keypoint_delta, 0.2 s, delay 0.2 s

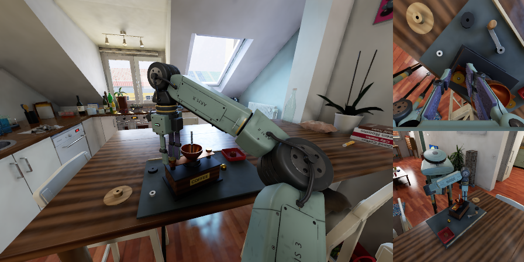R -89 223 389, -1 100 1, 50 0 87, 32. Base. Head 13 19. Camera 352, 0 32 95, 100 0 0

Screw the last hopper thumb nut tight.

R497500491546500497454499503 B500500500
